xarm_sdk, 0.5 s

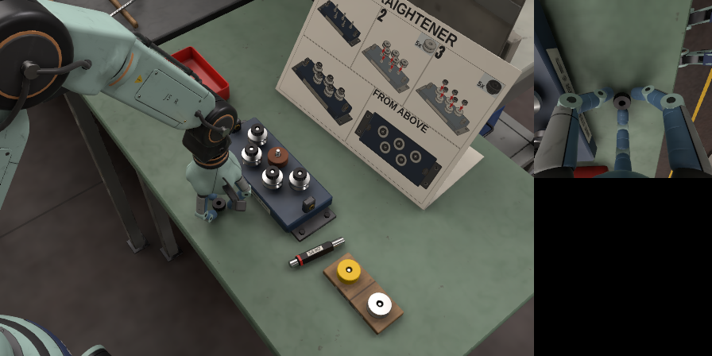R 427 -12 14, 0 0 -100, -72 70 0, 30, tips 0 -24 146, 20 11 146, -20 11 146. Base. Camera 108 -456 876, 41 40 -82, 70 -72 -1
arm.set_servo_cartesian([427.5, -12.3, 14.3, 179.9, 0.0, -134.0])
arm.set_gripper_position(181)
arm.move_thumb(0.0, -23.9, 146.1)
arm.move_index(19.8, 10.5, 145.7)
arm.move_middle(-20.2, 11.3, 145.8)
base.move(0.0, 0.0, 0.0)

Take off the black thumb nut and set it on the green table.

arm.set_servo_cartesian([427.5, -12.3, 21.2, 179.8, -0.1, -133.9])
arm.set_gripper_position(228)
arm.move_thumb(0.0, -27.4, 146.2)
arm.move_index(23.7, 13.4, 146.7)
arm.move_middle(-23.1, 13.6, 146.8)
base.move(-0.2, -0.1, 0.0)
